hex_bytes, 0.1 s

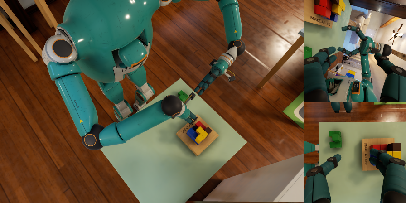R 123 906 359, 31 91 27, 68 -1 -73, 69, tips 0 -44 145, 12 43 147, -12 43 147. L 191 830 432, -66 21 -72, 2 -96 -29, 95, tips 0 57 145, 12 -55 147, -12 -55 147. Base. Camera 1798, -2 91 41, 100 2 0

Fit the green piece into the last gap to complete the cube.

8256F08C78107C27F271A8008008008008008008008008008087C779D8008008003EF800800800800800800800800800800800800
